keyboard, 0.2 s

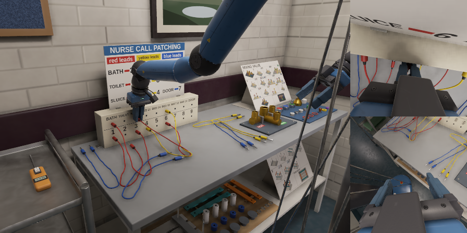R 446 227 786, -68 73 4, 5 0 100, 94. L -165 375 1005, -14 97 18, 79 0 61, 13. Base. Camera 1269, 0 35 94, 100 0 0

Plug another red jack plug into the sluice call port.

L> a3 w5 x13
